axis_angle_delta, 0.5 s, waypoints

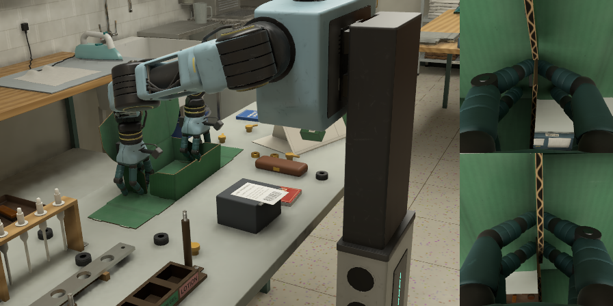R 504 -229 22, 0 2 -100, -2 100 2, 0, tips 19 -5 131, 19 8 131, -19 9 127, -19 -6 127. L 534 19 21, 1 -2 -100, -2 100 -2, 0, tips 17 5 131, 19 -7 130, -19 -25 131, -19 26 131. Base. Camera -419 1114 662, 48 -80 -36, -86 -50 -4

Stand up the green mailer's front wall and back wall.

right position: 0.1 -0.1 -0.3; rotation: -0.60 -0.80 -0.05 0.6; thumb: -0.1 2.4 -1.6; index: 0.0 -3.6 -2.6; middle: 0.0 -2.8 -1.7; ring: 0.0 2.7 -1.7
left position: -0.1 -0.1 -0.3; rotation: 0.27 0.95 -0.18 0.3; gripper: 2.6; thumb: 0.1 1.8 -0.1; index: 0.0 -1.5 0.0; middle: 0.0 -0.4 0.0; ring: 0.0 0.3 0.0
